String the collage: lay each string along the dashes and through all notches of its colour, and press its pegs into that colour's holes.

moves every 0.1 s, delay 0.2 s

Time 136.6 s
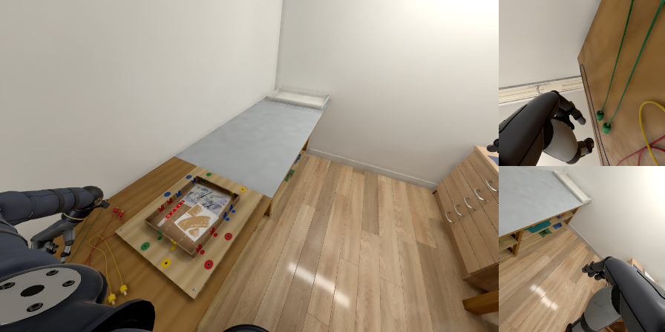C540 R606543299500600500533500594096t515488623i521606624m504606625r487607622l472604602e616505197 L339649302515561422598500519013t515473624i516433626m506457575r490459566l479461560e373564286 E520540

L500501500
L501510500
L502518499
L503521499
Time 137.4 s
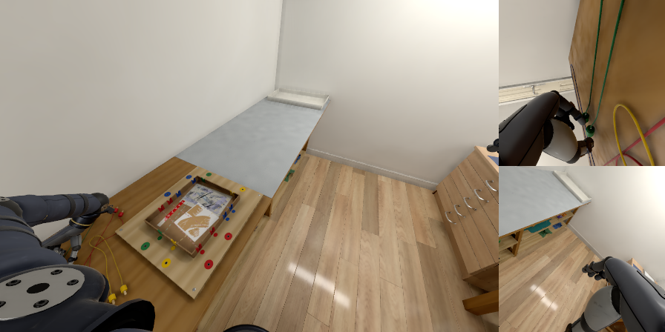C540 R606543299500600500533500594096t515488623i521606624m504606625r487607622l472604602e616505197 L340658302515561422598500519010t515471624i516436626m506457575r490459566l479461560e376569290 E520540

Lt500496500
Lt500496500i500504500
L500500500t500496500i500503500
L500498500t500496500i500503500
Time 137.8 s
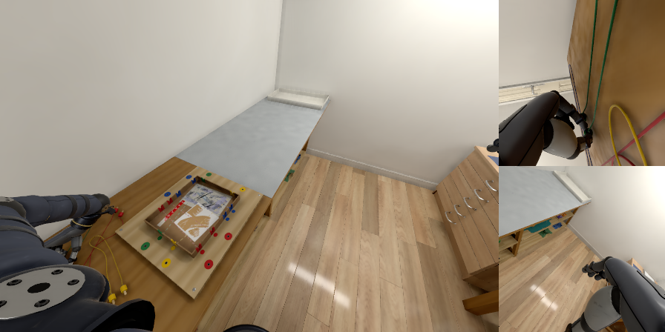C540 R606543299500600500533500594096t515488623i521606624m504606625r487607622l472604602e616505198 L340658302515561422598500519001t515466624i516443625m506457575r490459566l479461560e376570291 E520540

L500487500t500496500i501504500
L500475500501500499500t500496500
L502470499506502498500t499496500i500503500
L504472499510504497500t500497499i500503499m500500499
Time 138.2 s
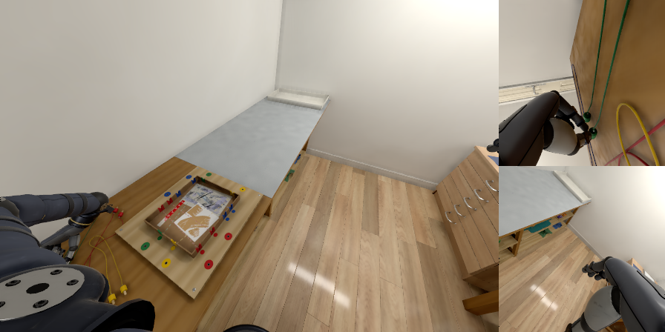C540 R606543299500600500533500594096t515488623i521606624m504606625r487607622l472604602e616505197 L340654302515561422598500519000t515461624i517447625m506457575r490459566l479461560e375569289 E520540

L505478499513505496500t501489496i502511496m500500497r500500498l500500498
L506485499515506494500t502482493i503518493r500500497l500500497
L506488500515507493500t502481493i503519492m500500497r500500497e491477465
L505489500515507492500m500500497r500500497l501499497
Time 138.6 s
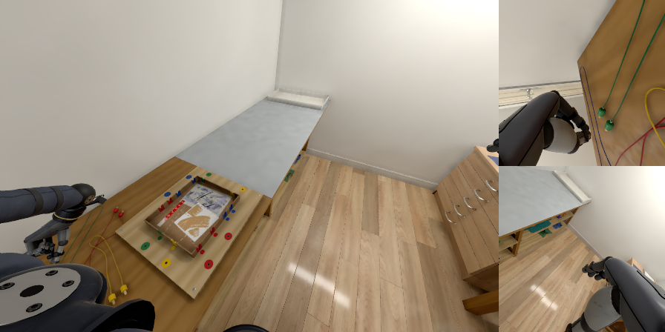C540 R606543299500600500533500594096t515488623i521606624m504606625r487607622l472604602e616505198 L342644302513573433599493512000t515459624i517449625m506457573r490459565l479461558e369556278 E520540

L505490499514507490500t501490496i500510496m500500497r500500497
L506490499513508490500t501497499i500503499m500500497r500500497l501499498
L508492501513509490500t501498498i500503499m500500497r500500497l500500498
L510493502513510491500i500503499r500499498l500499499
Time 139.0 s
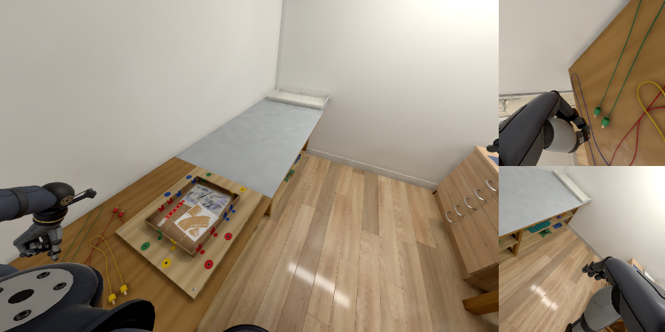C540 R606543299500600500533500594096t515488623i521606624m504606625r487607622l472604602e616504198 L345640303517584448598479497000t514459624i518449626m506456569r490460561l479460555e367547263 E520540

L514494502513511493500r500499499
L518496503513511494500m500500501r500499501l500500501
L521498504513512495500
L523499505513512495500
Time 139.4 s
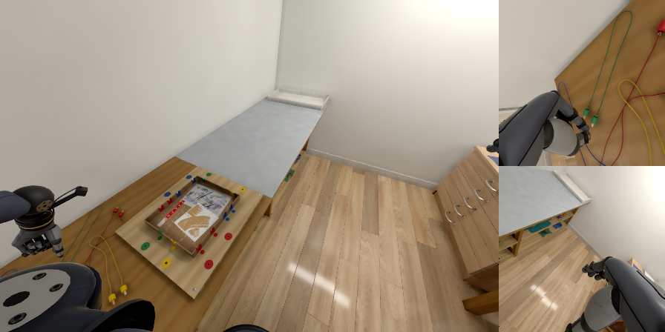C540 R606543299500600500533500594096t515488623i521606624m504606625r487607622l472604602e616505197 L350637304520591463592470476000t514460623i517449626m506456567r490459559l479459554e367541250 E520540

L524499505513512496500e503499476
L525500505513512496500
L525500505513512495500
L525500505513512494500
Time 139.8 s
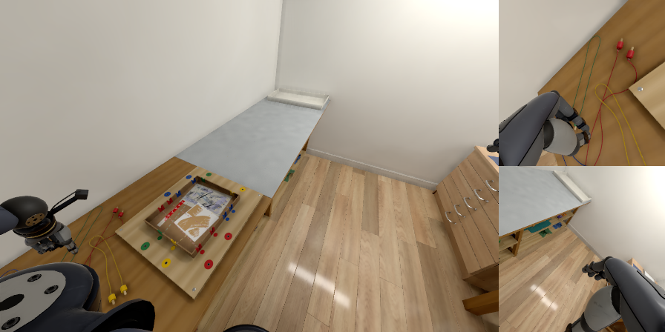C540 R606543299500600500533500594096t515488623i521606624m504606625r487607622l472604602e616504197 L360637307520595477584471454000t514460623i517449626m506456568r490458560l478459554e368539240 E520540

L525501506513512494500
L525501506513512493500
L525501506512512493500i501502499
L524501506512512492500
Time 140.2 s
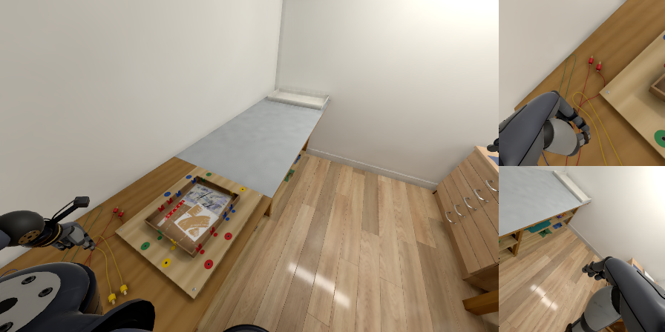C540 R606543299500600500533500594096t515488623i521606624m504606625r487607622l472604602e616504198 L372637310526596492571476434000t514460623i517449626m506456568r490458560l478459554e369539232 E520540

L525501506512511491500e501504492
L524502506511511491500t500497499e500503497
L523504506511511491500i500503499
L521507505511511491500
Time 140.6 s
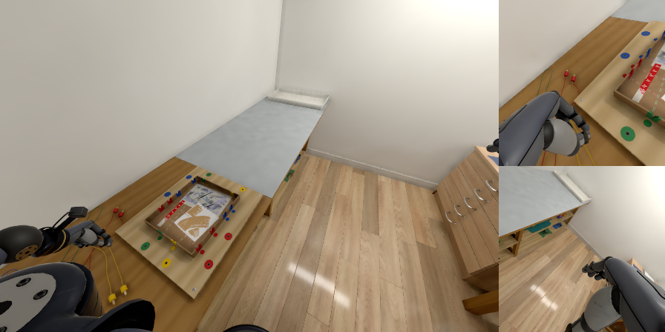C540 R606543299500600500533500594096t515488623i521606624m504606625r487607622l472604602e616505198 L383638314537593504555482419000t515460623i518448625m506456568r490458560l478459554e370541227 E520540

L518512504512511491500
L515516504513510491500
L512519504513509491500
L509519503511508492500
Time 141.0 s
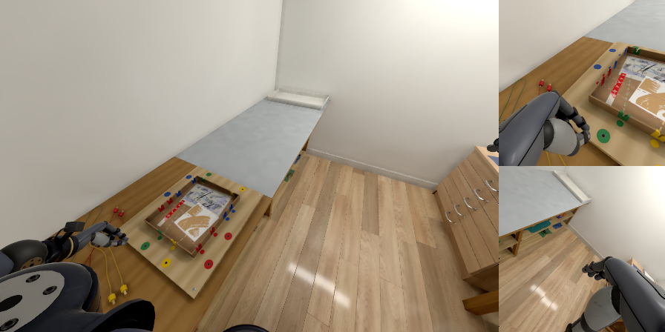C540 R606543299500600500533500594096t515488623i521606624m504606625r487607622l472604602e616505198 L392641316550586512538491408000t514460623i518448625m506456568r490458560l478459554e369539235 E520540

L506511501506505495500
hold
L501499500501500500500
hold
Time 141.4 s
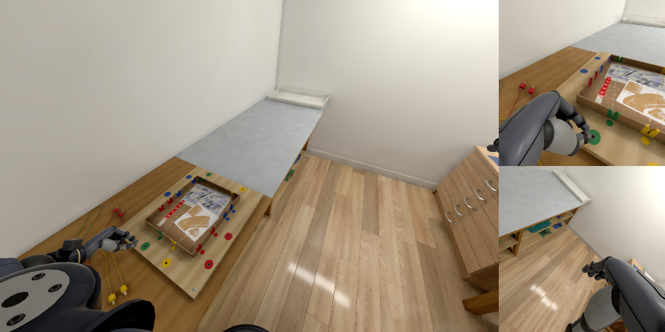C540 R606543299500600500533500594096t515488623i521606624m504606625r487607622l472604602e616504197 L396647317559579517529499404000t514460623i518448625m506456568r490458560l478459554e367542247 E520540

hold
hold
hold
hold
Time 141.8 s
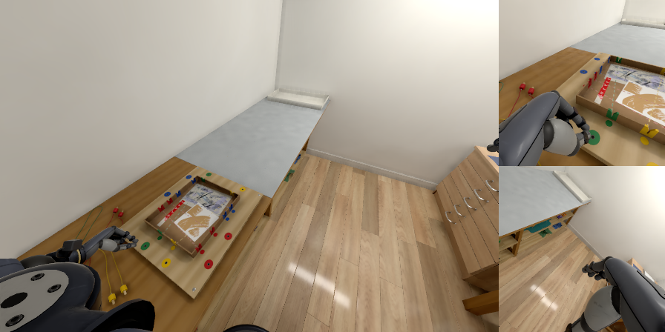C540 R606543299500600500533500594096t515488623i521606624m504606625r487607622l472604602e616504198 L396647317559579518529500404000t514460623i518448625m506456568r490458560l478459554e366543247 E520540

hold
hold
L492494498496497505500
R500500500 L484487496491493509500t500499500i500501500m500500502r500501501l500501501
L481483494489492510500t500503500i499496500m500500504r500500502l500500502
